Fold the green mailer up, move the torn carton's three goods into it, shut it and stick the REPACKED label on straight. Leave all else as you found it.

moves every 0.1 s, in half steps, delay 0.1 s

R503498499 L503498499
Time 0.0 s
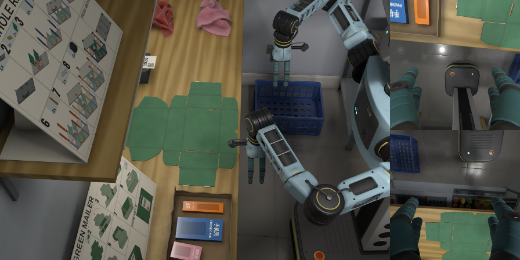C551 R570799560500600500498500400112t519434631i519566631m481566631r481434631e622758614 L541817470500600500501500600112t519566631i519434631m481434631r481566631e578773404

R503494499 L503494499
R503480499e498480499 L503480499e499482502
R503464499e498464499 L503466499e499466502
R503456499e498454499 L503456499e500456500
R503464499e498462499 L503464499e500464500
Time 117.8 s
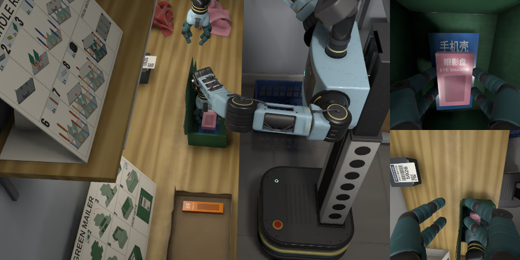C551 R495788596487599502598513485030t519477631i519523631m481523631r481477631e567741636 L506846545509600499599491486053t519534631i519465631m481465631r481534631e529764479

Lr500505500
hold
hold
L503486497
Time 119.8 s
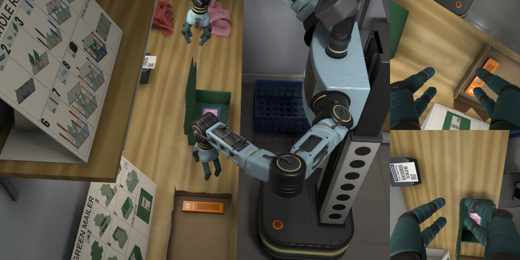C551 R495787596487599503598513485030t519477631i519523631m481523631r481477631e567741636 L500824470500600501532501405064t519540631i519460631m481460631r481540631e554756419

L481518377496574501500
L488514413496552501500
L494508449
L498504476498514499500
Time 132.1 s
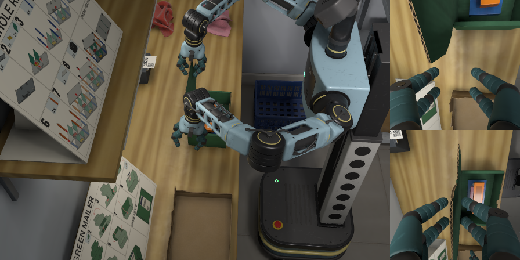C551 R490796559490600502599510486020t519482631i519517631m481518631r481482631e550741612 L485817496483599503598517486049t519533631i519467631m481467631r481533631e542750435

R497542453498500495500
R499526472
hold
hold
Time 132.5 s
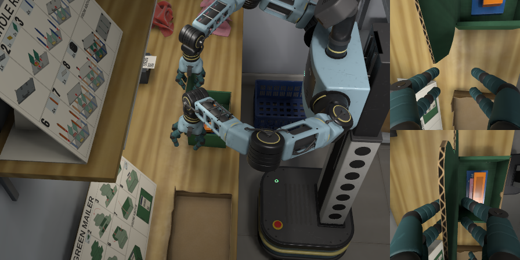C551 R489803551494600501599506486020t519482631i519517631m481518631r481482631e546745605 L484817496483598503597518486049t519533631i519467631m481467631r481533631e541750435

hold
hold
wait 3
R502498505 L503498503
hold
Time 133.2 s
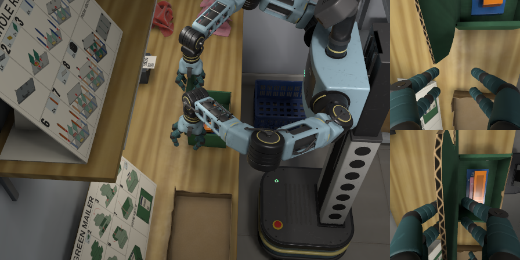C551 R489804550494600501599506486020t519482631i519517631m481518631r481482631e546745604 L484817496483598502597518486049t519533631i519467631m481467631r481533631e541750435

hold
L501500503
hold
hold
L502498501
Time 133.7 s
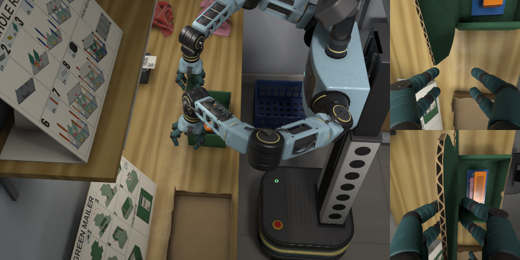C551 R489804551494600501599506486020t519482631i519517631m481518631r481482631e546745605 L484817496483598502597518486049t519533631i519467631m481467631r481533631e541750436

Rt500505500i500495500m500495500r500505500 L503498503
R500500500499500497500 L505498510
R496500501498500493500t500505500i500494500m500495500r500505500 L505498521
Rt500505500i500494500m500495500r500505500 L505498527
Rt500505500i500494500m500495500r500505500 L506500532
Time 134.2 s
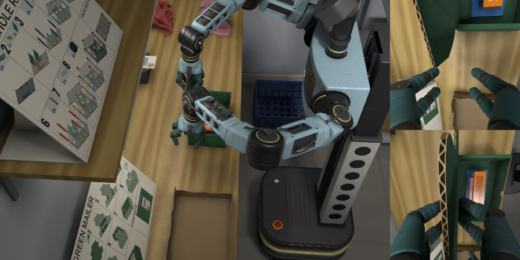C551 R488804551495600500599505486011t519486631i519513631m481513631r481487631e546745604 L485817497483598502597518486049t519533631i519467631m481467631r481533631e541750436

Rt500505500i500494500m500495500r500505500 L505500534
Rt500505500i500494500m500495500r500505500 L505500534
Rt500505500i500499500m500495500r500505500 L505498534
Rt500506496i500489494m500490495r500510495 L506498532
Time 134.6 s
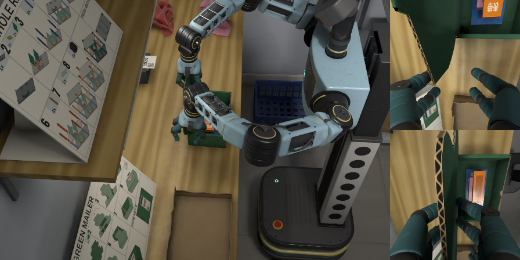C551 R488804551497600500599503486000t519492631i519508632m481508631r481491631e546746603 L485817502483598502597518486049t519533631i519467631m481467631r481533631e539749440

Rt500513493i500478488m500480489r500520489 L507500523
Rt500518489i500470481m500472482r500527482
Rt500517490i500472482m500474483r500526483
hold
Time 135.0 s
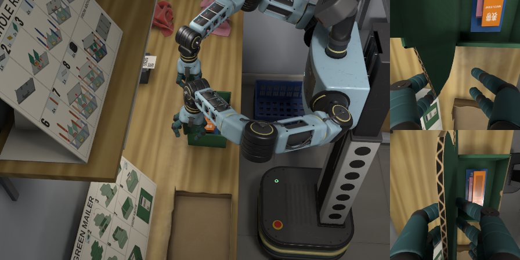C551 R488804551497600500599503486000t519493630i519507631m481507631r481493631e546746603 L486818506483598502597517486049t519533631i519467631m481467631r481533631e537749442

L502498501
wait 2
R502504501 L521496495
R502508501 L540496488
L558494492e517488476
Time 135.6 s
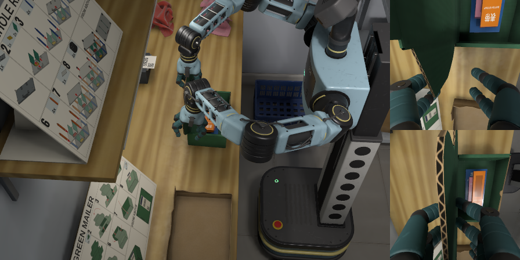C551 R488804551497600500599503486000t519493630i519506631m481506631r481493631e546746603 L487817506483598502597518486049t519533631i519467631m481467631r481533631e538749442

L563496501
L564498516501500503500
L561498532501500509500i500504500
L553500548503502516500i500505500
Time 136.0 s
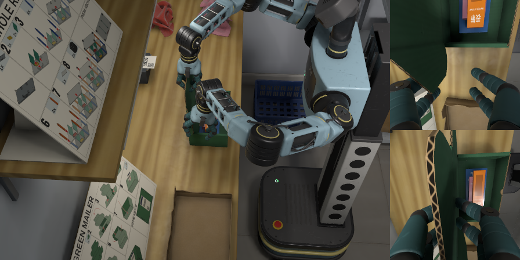C551 R488804550497600500599503486000t519493630i519506631m481507630r481494630e545746603 L496817506481598503597519487054t519533631i519463631m481467631r481533631e540748438

L543504559503502522500i500505500
L528508567503502527500i500505500
L512510570504500531500e480486550
L495510570504502531500e478488556
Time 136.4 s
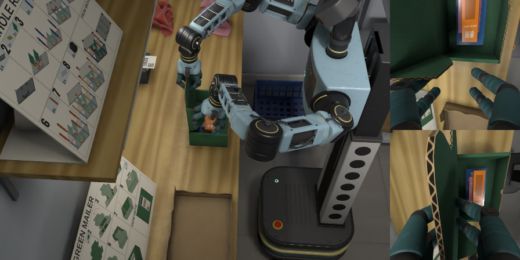C551 R488804550497600500599503486000t519493630i519506631m481507630r481494630e545746603 L502818515470595504594531487050t519533631i519467631m481467631r481533631e539746441

L480510565504502531500e478494556
Ri500474484r500524485 L468510557504502525500e480500550
L463508544504502518500
L467504529502500511500i500498500
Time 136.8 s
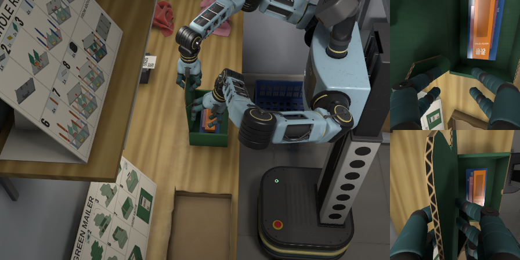C551 R488804550497600500599503486000t519493630i519506631m481507630r481494630e545746603 L498819524455589506588545487046t519533631i519471631m481467631r481533631e536744450

L478502516502500507500i500496500
Li500495500
L497498501i500493500
Rt500516492r500526484 L511486491499500496500i500491501m500500501
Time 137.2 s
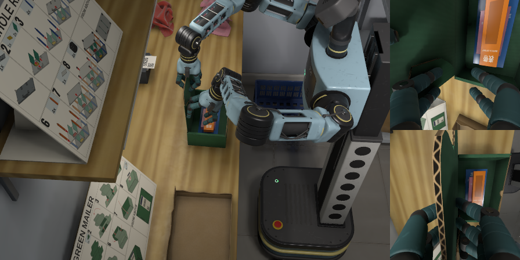C551 R488804551497600500599503486000t519493630i519506631m481506630r481493630e545746603 L495820527452587507587548488044t519533631i519473630m481467631r481533631e535745453

L526468479499500491500i500490501
L535446468499500485500i500490501
L535428461498500482500
R504502501 L527420459496500480500
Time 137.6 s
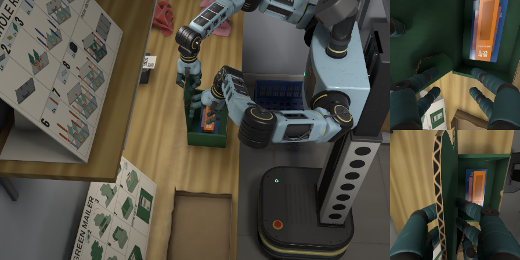C551 R488804551497600500599503486000t519493630i519506631m481506630r481493630e545746603 L498815524456590507589544487051t519533631i519466631m481467631r481533631e536744450

R504496501 L519422462496500482500e529472466
L513444475496500486500e521480477
L509468486i500500501
Li500503500
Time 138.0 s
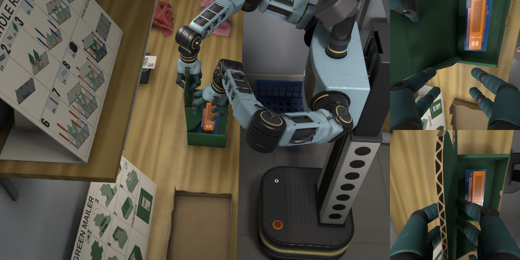C551 R488804551497600500599503486000t519493630i519506631m481506630r481493630e545746603 L501805519464593505592537487054t519533631i519463631m481467631r481533631e541740443

Li500504500
hold
hold
L502498501
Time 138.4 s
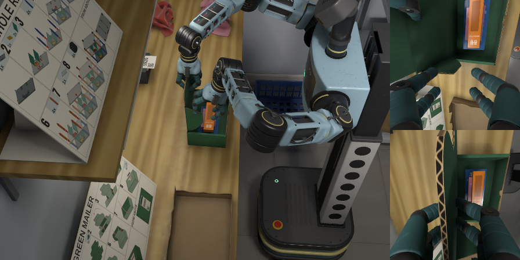C551 R488804551497600500599503486000t519493630i519506631m481506630r481493630e546746603 L502803518465594505593535487051t519533631i519466631m481467631r481533631e542739443

Li500501500
hold
Rt500510495i500483491m500484492r500516491 L499492497501500498500t500491500i500510500m500510500r500491500
Rt500502499i500497499m500497499r500503499 L491478489500500494500t500488500i500512500m500512500r500488500
Rt500498500i500502500m500502500r500498500 L480460478498500489500t500489500i500512499m500511499r500488500
